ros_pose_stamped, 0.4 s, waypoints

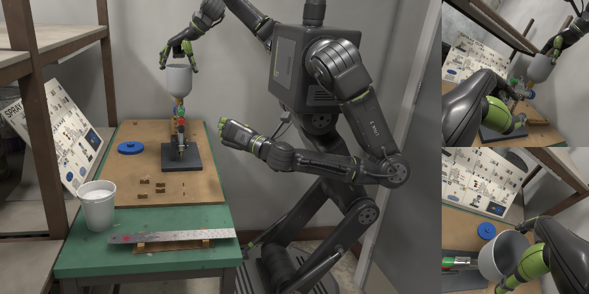R 421 -124 335, 1 -2 -100, 91 -40 2, 96, tips 16 -13 123, 23 106 124, 7 107 125, -10 40 66, -21 39 59. L 277 62 197, 7 -98 -16, -92 0 -39, 14, tips 16 -26 124, 15 -67 125, 7 -44 73, -10 -40 66, -22 -39 60. Base. Camera 477 998 534, -17 -90 -40, -98 17 4
right_pose: {position: {x: 0.4211, y: -0.1239, z: 0.3351}, orientation: {x: 0.838, y: 0.546, z: 0.000, w: 0.013}}
right_gripper: {position: 0.0960}
right_thumb: {thumb_x: 0.0156, thumb_y: -0.0125, thumb_z: 0.1228}
right_index: {index_x: 0.0233, index_y: 0.1061, index_z: 0.1242}
right_middle: {middle_x: 0.0066, middle_y: 0.1070, middle_z: 0.1248}
right_ring: {ring_x: -0.0098, ring_y: 0.0402, ring_z: 0.0660}
right_little: {little_x: -0.0210, little_y: 0.0391, little_z: 0.0593}
left_pose: {position: {x: 0.2768, y: 0.0625, z: 0.1974}, orientation: {x: 0.440, y: -0.622, z: 0.553, w: 0.337}}
left_gripper: {position: 0.0142}
left_thumb: {thumb_x: 0.0156, thumb_y: -0.0261, thumb_z: 0.1242}
left_index: {index_x: 0.0152, index_y: -0.0670, index_z: 0.1255}
left_middle: {middle_x: 0.0067, middle_y: -0.0437, middle_z: 0.0735}
left_ring: {ring_x: -0.0098, ring_y: -0.0401, ring_z: 0.0660}
left_little: {little_x: -0.0216, little_y: -0.0389, little_z: 0.0596}
base: {forward: 0.0000, left: 0.0000, turn_left: 0.000}

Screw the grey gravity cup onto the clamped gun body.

right_pose: {position: {x: 0.4198, y: -0.1253, z: 0.3358}, orientation: {x: 0.610, y: 0.792, z: -0.007, w: 0.013}}
right_thumb: {thumb_x: 0.0154, thumb_y: -0.0132, thumb_z: 0.1227}
right_index: {index_x: 0.0233, index_y: 0.1063, index_z: 0.1243}
right_middle: {middle_x: 0.0066, middle_y: 0.1069, middle_z: 0.1249}
right_ring: {ring_x: -0.0099, ring_y: 0.0402, ring_z: 0.0657}
right_little: {little_x: -0.0207, little_y: 0.0391, little_z: 0.0594}
left_pose: {position: {x: 0.2768, y: 0.0614, z: 0.1973}, orientation: {x: 0.440, y: -0.622, z: 0.553, w: 0.338}}
left_gripper: {position: 0.0141}
left_thumb: {thumb_x: 0.0154, thumb_y: -0.0262, thumb_z: 0.1242}
left_index: {index_x: 0.0151, index_y: -0.0667, index_z: 0.1255}
left_middle: {middle_x: 0.0066, middle_y: -0.0440, middle_z: 0.0732}
left_ring: {ring_x: -0.0098, ring_y: -0.0401, ring_z: 0.0662}
left_little: {little_x: -0.0214, little_y: -0.0389, little_z: 0.0596}
base: {forward: -0.0003, left: -0.0002, turn_left: 0.000}
